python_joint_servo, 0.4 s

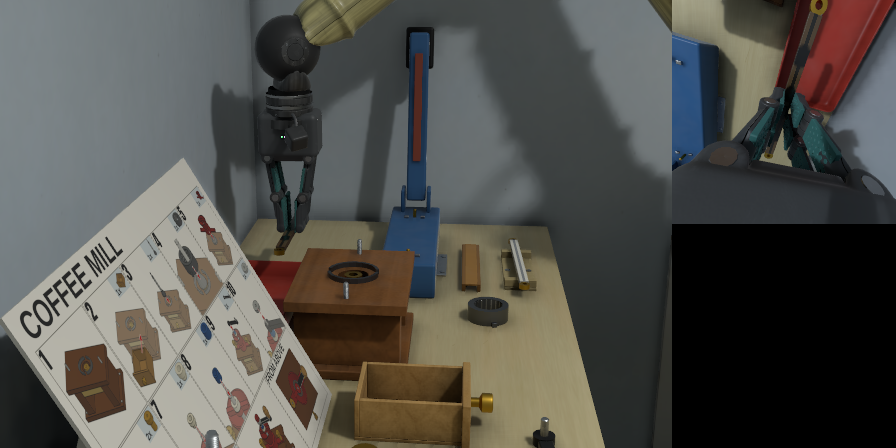R joints 147 10 18 97 -22 -56 114, 762 -148 101, -1 0 -100, 100 -1 -1, 11. Torso joints 416. Camera 537 1150 504, 12 -95 -30, -99 -12 -1
arm.servo_j([2.568, 0.180, 0.323, 1.696, -0.383, -0.974, 1.989])
arm.gripper.move(0.011)
torso.move(0.416)

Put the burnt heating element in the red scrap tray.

arm.servo_j([2.488, 0.064, 0.396, 1.585, -0.341, -0.983, 2.067])
arm.gripper.move(0.000)
torso.move(0.418)
